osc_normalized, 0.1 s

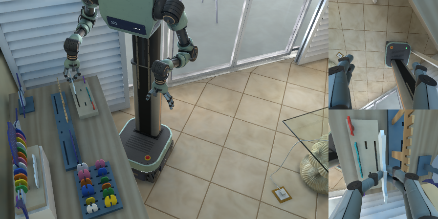R 275 -322 193, 18 -11 -98, 70 -68 20, 1, tips 0 -7 144, 12 10 147, -12 10 147. L 257 257 221, 0 0 -100, 0 -100 0, 126, tips 0 75 145, 12 -74 147, -12 -74 147. Base. Camera 1343 721 1375, -65 -26 -72, -40 92 3

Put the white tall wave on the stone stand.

[0.005, 0.003, -0.001, 0.000, 0.000, 0.000, 1.00, 0.000, 0.000, 0.000, 0.000, 0.000, 0.000, 0.000, 0.000, 0.000, 0.005, 0.003, -0.002, 0.000, 0.000, 0.000, -1.00, 0.000, 0.000, 0.000, 0.000, 0.000, 0.000, 0.000, 0.000, 0.000, 0.003, 0.002, 0.000]
